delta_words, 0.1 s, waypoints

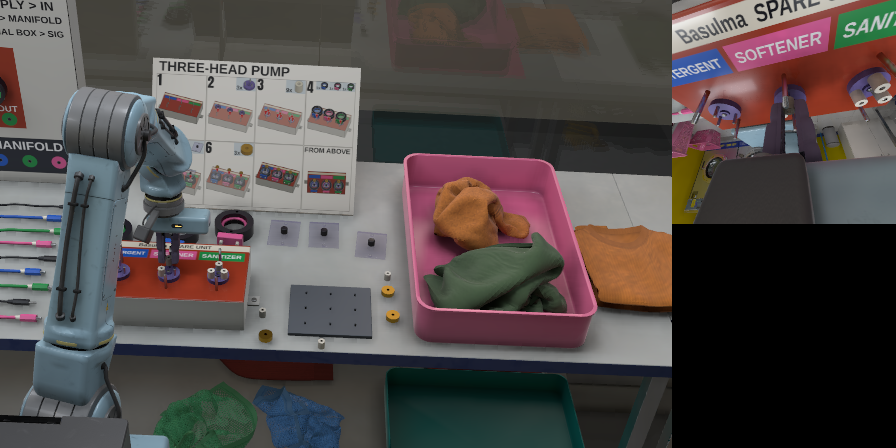R -243 1071 1277, 0 98 -21, 100 0 -1, 11. Camera 1177, 3 61 79, 100 -5 0

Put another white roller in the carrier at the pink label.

R down 6 tipaway 0 close 11
